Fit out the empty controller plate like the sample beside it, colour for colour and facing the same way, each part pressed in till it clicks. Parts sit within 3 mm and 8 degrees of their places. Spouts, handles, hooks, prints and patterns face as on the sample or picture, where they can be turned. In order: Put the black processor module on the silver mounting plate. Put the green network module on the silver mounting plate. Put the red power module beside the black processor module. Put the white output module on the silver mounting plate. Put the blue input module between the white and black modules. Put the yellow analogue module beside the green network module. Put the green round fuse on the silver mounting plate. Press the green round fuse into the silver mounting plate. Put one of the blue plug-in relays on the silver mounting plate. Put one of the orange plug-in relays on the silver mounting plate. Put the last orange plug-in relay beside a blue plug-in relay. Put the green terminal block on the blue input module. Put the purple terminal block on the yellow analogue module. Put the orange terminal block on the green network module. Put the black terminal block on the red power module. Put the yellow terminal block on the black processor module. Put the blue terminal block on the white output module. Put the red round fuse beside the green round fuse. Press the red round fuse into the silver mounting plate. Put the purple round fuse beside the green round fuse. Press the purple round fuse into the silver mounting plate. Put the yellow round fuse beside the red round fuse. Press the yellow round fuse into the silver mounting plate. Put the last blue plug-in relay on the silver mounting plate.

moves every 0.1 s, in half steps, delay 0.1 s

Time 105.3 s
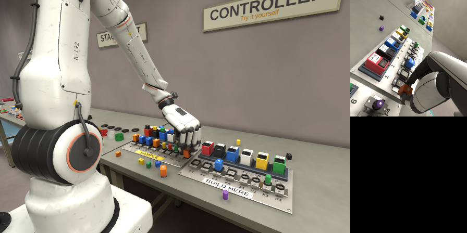C516 R515585404499600500582500443006t521547676i522585678m510564589r486561580l469559573e454453347

R534508486
R516504492
R505500497
hold
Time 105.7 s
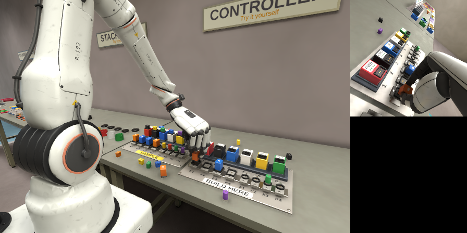C516 R519586401500600499582499443006t521547676i522585678m510564589r486561580l469559573e456454347

hold
hold
hold
R499500498500498500500
hold
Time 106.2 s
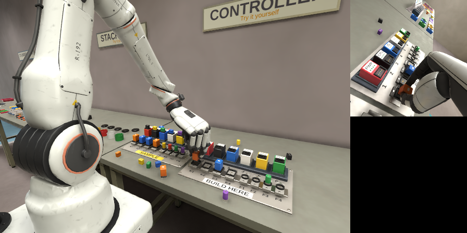C516 R519586402501600499582499443006t521547676i522585678m510564589r486561580l469559573e456454347

hold
R500498500
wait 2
R500502500500502500500
R500508500
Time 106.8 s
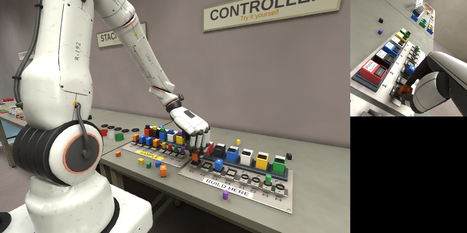C516 R519586402501600499582499443006t521547676i522585678m510564589r486561580l469559573e456454348

R499512498
R499512498
R499516498
R499520498
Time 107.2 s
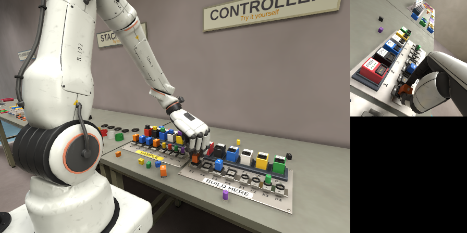C516 R519589402501600499582499443006t521547676i522585678m510564589r486561580l469559573e456454349

R499522496
R497530495
R497530495
hold
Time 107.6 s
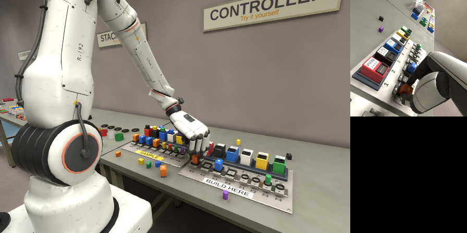C516 R519590402502600500582499443005t521548676i522585678m510564589r486561580l469559573e457454350

hold
hold
R497518495t501512497i502487496
R497508495t500501500i500499500
R499504496t500499500i500501500
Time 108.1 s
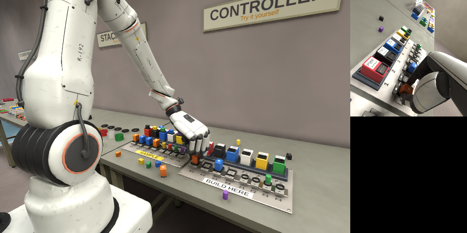C516 R519590402501600500582499443006t521547676i522586678m510564589r486561580l469559573e457455350

R499500496t500499500i500501500
R499498496t500498500i500501500
R499494498t500498500i500502500
R497474497500504500500t499491500i499510500m500498504r500499502l501498503
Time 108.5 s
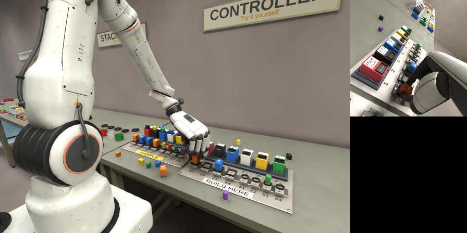C516 R519590401501600499582499443010t521544676i522588678m510564589r486561580l469559573e457455350

R491454496500508500500t500488500i499513500m500496506r500497509l500498504
R478452491500516500500m499501508r500499507l501497508
R464464487500526500500m500500505r500499504
R456484485500532500500m500500508r500500503l500500504
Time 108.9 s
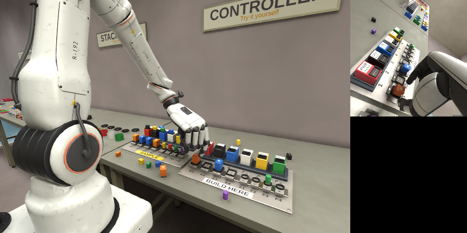C516 R514581400501600499574499433028t521533676i521601678m509562598r486559588l470556581e453453345

R452500484500536502500m500500507l500500503
R451510482500538502500m500500503r500500503
R451514482500538502500m500501503r500500503l501500502
R449514482500536502500
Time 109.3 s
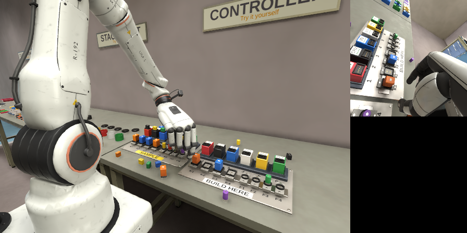C516 R505582397502600500556499417028t521532676i521601678m509561603r486558591l469556583e453453346

R449514482501538502500r500499502l501500501
R451514482501538502500
R453514483499536504500r500499501
R457514483499532504500
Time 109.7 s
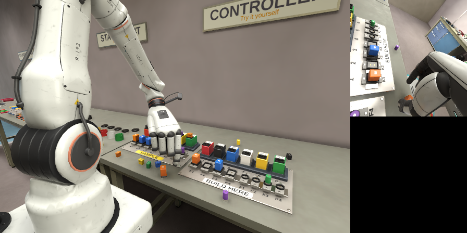C516 R493585393501600500528499404028t521532676i521601678m509562606r486557593l470556585e453454349

R464514487501528502500
R474512490501520502500
R483510494500512502500
R493506496500506502500
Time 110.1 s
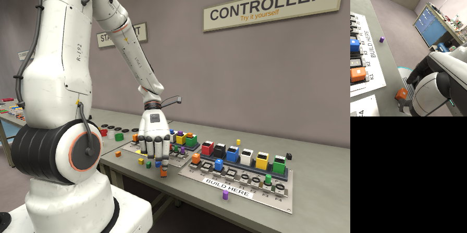C516 R487587391501600500514500401028t521532676i521601678m509562606r486557593l470556585e453454350

hold
R500498498
hold
R500500498t500501501i500497500
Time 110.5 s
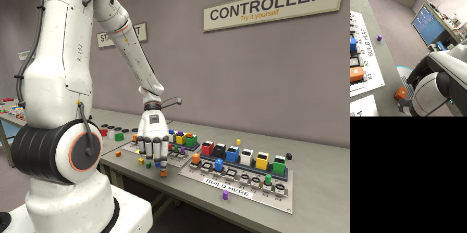C516 R486588391500600500512500401028t521532676i521601678m509562606r486557593l470556585e453454351

R500510498500504500500t500503501i500495500
R500520498500506500500t500504500i500495500
R500524500500504500500t500505500i500495500
R500522500t500505500i500495500
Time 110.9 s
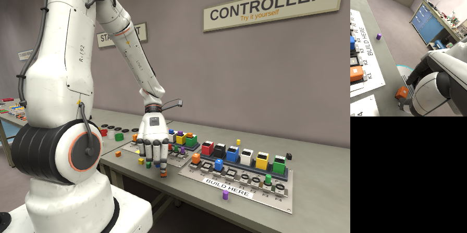C516 R486591391500600500509500400023t521535677i522597678m509562606r486557593l470556585e454455353

R500518498t500504500i500495500
R500514498t500505500i500495500
R500510498t500505500i500495500
Rt500505500i500494500
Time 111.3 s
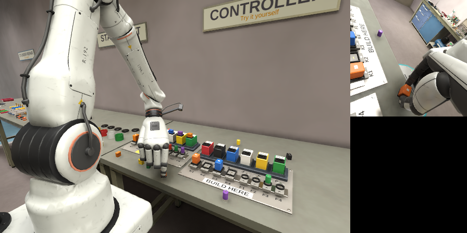C516 R486595391500600500509500400014t522541677i522590678m509562606r486557593l470556585e455456356

R500502498t500501500i500498500
Rt501509497i502490497m500500498r499500498l500500498
Rt501519494i503481493m500499495r500500496l500500496
Rt502526491i504475490r500500496l501500496
Ri504476491m500500495r500500496l501501496
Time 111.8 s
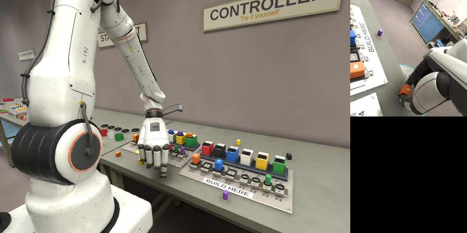C516 R486595391500600500509500400011t522543676i522587678m509562603r486557591l470556582e455457356

R502496499500502500500t502526492m500500495r500500496l501501496
R511480496500504500500i504476491r500501496
R526464496500508500500m500500496r500501496l500501497
R555454493500518502500t503526492m500500496r500501496l500501497
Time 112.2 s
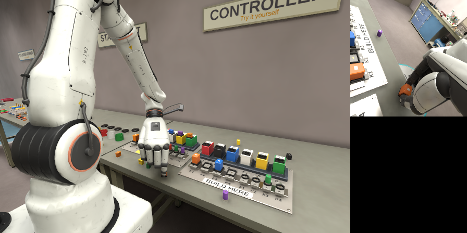C516 R487594391500600500508500400010t521544676i522587678m510562597r486557586l470557578e455456355

R581454489500526502500m500500496r499501496l500501497
R594458485500530500500m500500496l500501497
R596462486499530498500m500501496r499502498
R598466484499530498500
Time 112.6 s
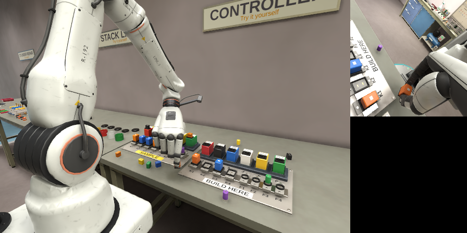C516 R505583388499600500487500401010t521544676i522587678m510562591r486558581l469559573e463457352

R598472484498532500500m499502498r500502499l500501499
R602478485498532500500
R604484486499532498500
R602494485500532498500
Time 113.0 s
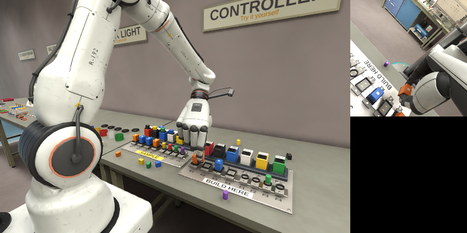C516 R527577385498600500464499407011t521544676i522587678m509564589r486560580l469560572e476461355

R596504484500530498500
R575526487499524498500
R547544493499514498500
R523542497501508496500
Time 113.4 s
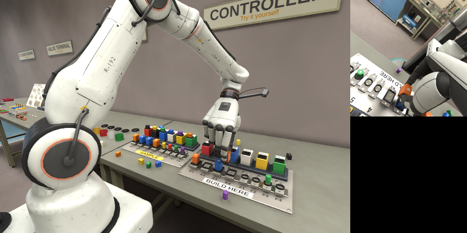C516 R545580383498600499445498416011t521544676i522587678m509564589r486560580l469560572e490470359

R511528498
R502512499
hold
R498498500500500500500
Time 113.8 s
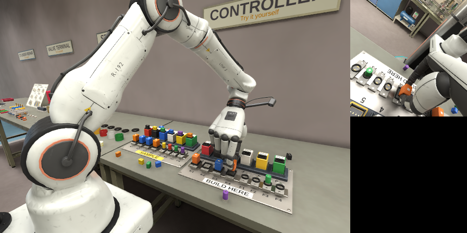C516 R548586382499600500443499418011t521544676i522587678m509564589r486560580l469560572e491472359

hold
hold
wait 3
R496496499
hold
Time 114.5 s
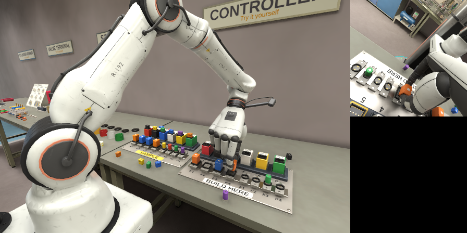C516 R548586383499600500443499418011t521544676i522587678m509564589r486560580l469560572e491472359

hold
hold
R499504498
R499508498500500498500
R498512500
